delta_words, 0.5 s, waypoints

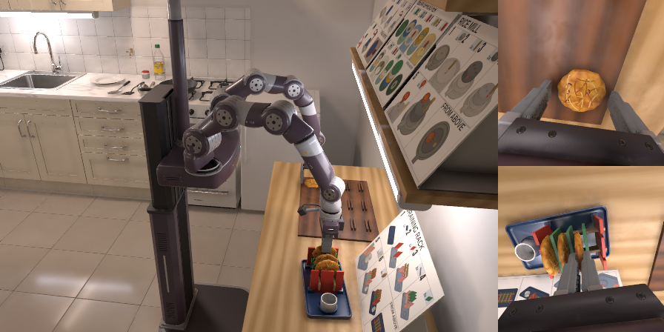R 256 862 1078, 0 100 1, 5 -1 100, 10. L 306 967 1705, -1 100 1, -99 -1 15, 94. Base. Camera 998, 0 46 89, 100 0 0

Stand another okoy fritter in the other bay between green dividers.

R down 13 tipaway 0 close 1 L down 8 near 1 tipaway 0 B500500500
